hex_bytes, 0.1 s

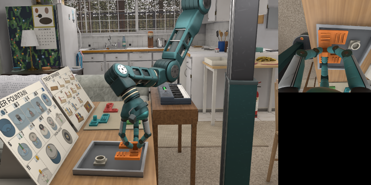R -21 375 832, 0 100 1, -84 -1 55, 16, tips 0 -15 152, 15 9 153, -15 8 153. Base. Camera 1264, -1 23 97, 100 2 0

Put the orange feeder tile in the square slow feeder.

80380080B7F17FF818FD680080080080080080080D800800800800800
